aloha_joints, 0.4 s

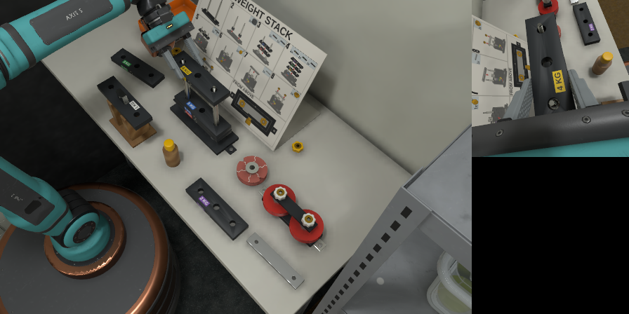R joints 14 -15 112 -45 91 -79, 427 -256 204, -28 -66 -70, -92 39 0, 52. Camera -195 -677 1001, 47 22 -85, 43 -91 0
[0.248, -0.262, 1.951, -0.787, 1.594, -1.375, 0.47]

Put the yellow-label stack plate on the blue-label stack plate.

[0.242, -0.252, 2.028, -0.803, 1.547, -1.314, 0.33]
